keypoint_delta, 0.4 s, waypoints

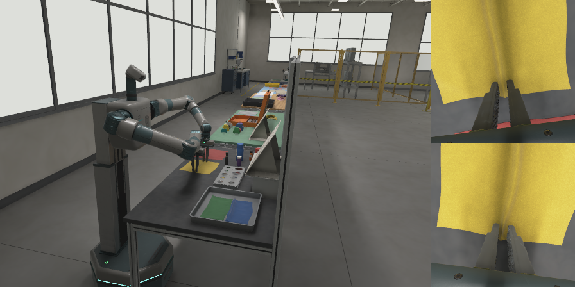R -123 818 2033, 0 100 0, 95 0 -30, 15. L -56 818 2240, 0 100 0, -95 0 30, 15. Base. Camera 832, 1 29 96, 100 -3 0

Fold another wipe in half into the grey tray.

R501503499508500498491500503 L499502500509500497492501503 B500500500
